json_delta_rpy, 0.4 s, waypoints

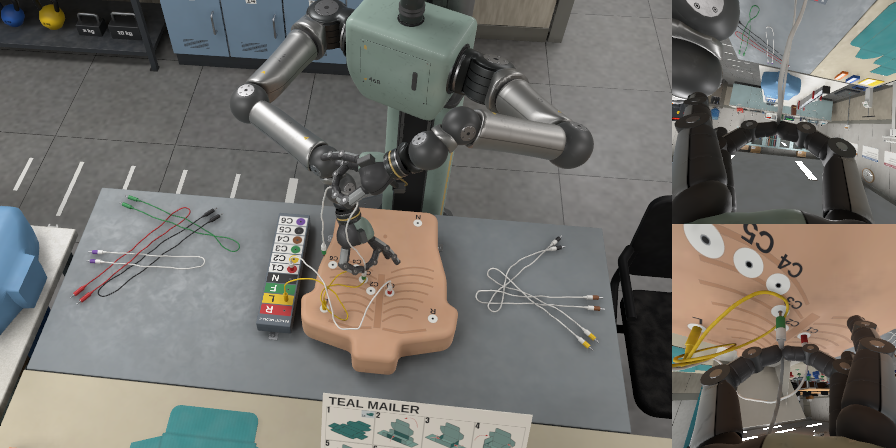R 569 155 141, 26 45 -85, -87 50 0, 0, tips 0 -11 130, 23 77 146, 0 5 131, -23 78 145. L 610 90 462, 37 -73 -57, 87 49 -8, 0, tips 0 1 129, 23 -88 141, 0 -13 130, -23 -77 145. Base. Camera 1380 565 1571, -51 -31 -81, -50 87 -2

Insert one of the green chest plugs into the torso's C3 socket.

{"right": {"position": {"x": -1.0, "y": 0.6, "z": 11.1}, "rotation": {"roll": 0.1, "pitch": -0.1, "yaw": 0.1}, "thumb": {"thumb_x": 0.0, "thumb_y": 13.7, "thumb_z": -9.7}, "index": {"index_x": 0.0, "index_y": -0.1, "index_z": 0.1}, "middle": {"middle_x": 0.0, "middle_y": -19.8, "middle_z": -15.1}, "ring": {"ring_x": 0.0, "ring_y": -0.1, "ring_z": 0.1}}, "left": {"position": {"x": -0.5, "y": 0.1, "z": 0.4}, "thumb": {"thumb_x": 0.0, "thumb_y": -5.3, "thumb_z": -4.4}, "index": {"index_x": 0.0, "index_y": -0.3, "index_z": 0.2}, "middle": {"middle_x": 0.0, "middle_y": 9.0, "middle_z": -4.4}, "ring": {"ring_x": 0.0, "ring_y": -0.1, "ring_z": -0.4}}, "base": {"forward": -0.1, "left": 0.0, "turn_left": 0.0}}
